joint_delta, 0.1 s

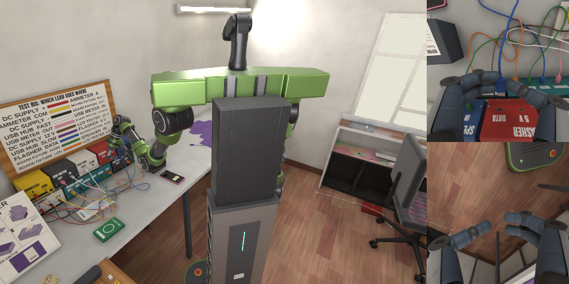R joints 21 -15 132 -39 -101 -118, 318 -384 929, 0 0 -100, 11 99 0, 19, tips 0 -19 130, 12 18 130, -12 18 130. L joints 29 29 82 -38 -109 -100, 536 536 960, 5 -6 -100, -53 85 -7, 9, tips 0 19 127, 12 -6 129, -12 -9 130. Torso joints 663. Base. Camera -712 260 1757, 84 -21 -50, -23 -97 2

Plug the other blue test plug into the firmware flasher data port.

R500499501500500500501t500500500i500500500m500500500 L499571360513534579491t500495498i500503498m500505497 B500500500
